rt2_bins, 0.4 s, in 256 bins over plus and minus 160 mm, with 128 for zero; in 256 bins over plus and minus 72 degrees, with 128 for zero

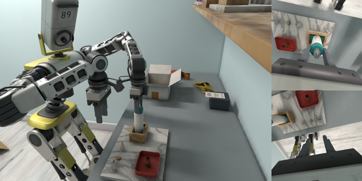R 391 -252 242, 0 0 -100, 8 -100 0, 42. L 471 -46 177, 0 0 -100, -3 100 0, 41. Base. Camera 713 -821 632, -28 87 -41, 95 30 -2

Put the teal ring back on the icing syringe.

0 128 128 128 128 128 128 159 128 128 128 128 128 44 252 128 128 128
